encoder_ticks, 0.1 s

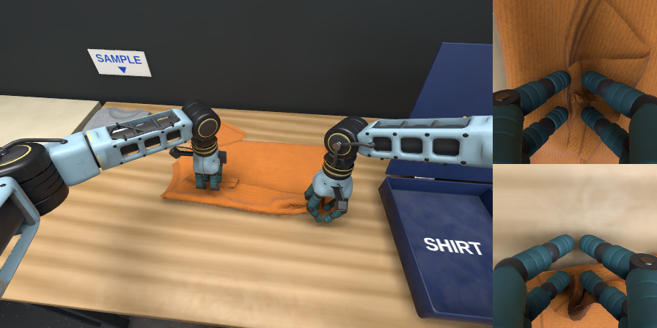R joints 102 31 -125 93 -71 67 142, 455 -151 833, -17 0 -99, -1 100 0, 3, tips 19 -8 131, 19 11 131, -19 12 131, -19 -13 131. L joints 73 32 -85 81 76 -84 -130, 527 146 821, 0 0 -100, 100 1 0, 9, tips 19 13 131, 19 -12 131, -19 -14 131, -19 14 131. Torso joints 669. Base. Head 6 49. Camera 132 8 1366, 65 7 -75, 10 -100 0
3211,2401,626,3101,1240,2811,3659,3,19,-8,131,19,11,131,-19,12,131,-19,-13,131,2873,2408,1081,2967,2912,1096,564,9,19,13,131,19,-12,131,-19,-14,131,-19,14,131,669,0,0,2048,2113,2602

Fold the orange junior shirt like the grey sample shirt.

3210,2400,626,3100,1240,2810,3659,0,19,-2,130,19,6,131,-19,8,131,-19,-9,131,2874,2401,1082,2951,2913,1098,555,0,19,9,131,19,-7,131,-19,-10,131,-19,10,131,669,0,0,2048,2114,2602
